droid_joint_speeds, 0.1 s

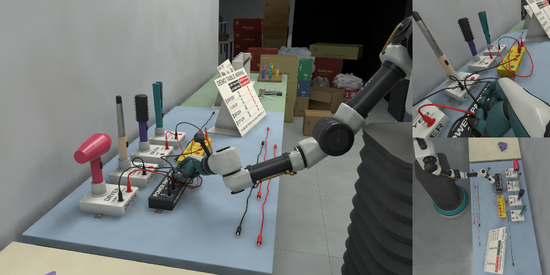R joints 32 -5 38 -75 -40 154, 681 -239 861, 80 6 -60, 8 -100 2, 2, tips 18 34 107, 19 56 108, 7 45 62, -10 43 56, -22 42 51. Torso joints 415. Base. Camera 525 799 1379, 4 -94 -34, -100 -5 0

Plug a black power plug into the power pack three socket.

[0.03, 0.02, -0.12, -0.09, 0.03, 0.13, 1.00, 0.000, 0.000, 0.000, 0.001, -0.012, -0.005, 0.000, 0.000, 0.000, 0.000, 0.000, 0.000, 0.000, 0.000, 0.000, 0.000, 0.000, 0.000, 0.00]
